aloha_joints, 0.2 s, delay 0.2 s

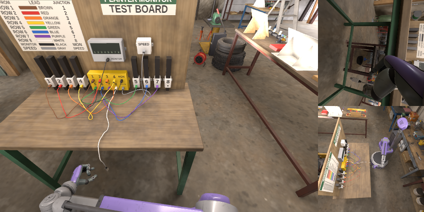R joints -68 74 106 -63 -82 42, 426 438 742, 34 -70 -63, 92 40 5, 14, tips 15 25 122, 15 71 123, 6 36 87, -9 32 78, -18 32 70. Torso joints 537. Base. Camera 37 157 1523, 73 -14 -67, -19 -98 0
[-1.190, 1.292, 0.106, -1.097, -1.431, 0.734, 0.15, 0.015, 0.025, 0.122, 0.015, 0.071, 0.123, 0.006, 0.036, 0.087, -0.009, 0.032, 0.078, -0.018, 0.032, 0.070, 0.537, 0.000, 0.000, 0.000]

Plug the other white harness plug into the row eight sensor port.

[-1.177, 1.199, 0.111, -1.148, -1.375, 0.797, 0.15, 0.014, 0.024, 0.122, 0.015, 0.072, 0.123, 0.006, 0.036, 0.086, -0.009, 0.031, 0.078, -0.018, 0.032, 0.071, 0.537, 0.000, 0.000, 0.000]
